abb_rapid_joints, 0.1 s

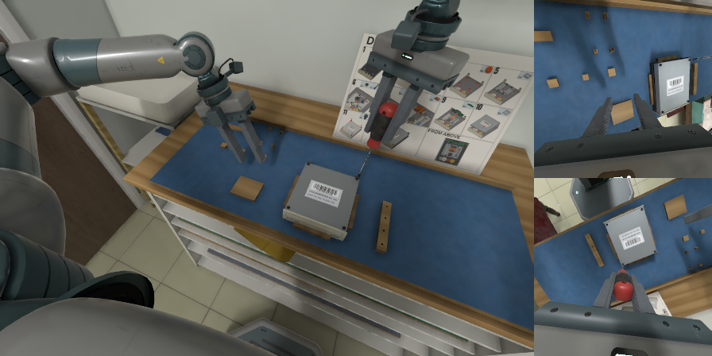R joints 123 17 -112 97 -58 77 101, 567 -33 203, -2 1 -100, 52 85 0, 31. L joints 93 63 -91 120 -75 71 54, 506 238 79, -1 -40 -92, -2 -92 40, 50. Torso joints 589. Camera 126 32 509, 59 25 -77, 39 -92 0
T_ROB_R: MoveAbsJ [123.3,17.4,-112.0,97.2,-58.4,76.7,101.2], vmax, fine, tool0;
T_ROB_R: g_MoveTo 31.5;
T_ROB_L: MoveAbsJ [93.0,62.8,-91.5,120.1,-74.7,70.9,53.6], vmax, fine, tool0;
T_ROB_L: g_MoveTo 50.2;
Set_torso [588.8];

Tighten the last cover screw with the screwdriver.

T_ROB_R: MoveAbsJ [119.1,18.0,-106.0,96.6,-62.4,81.8,65.6], vmax, fine, tool0;
T_ROB_R: g_MoveTo 22.7;
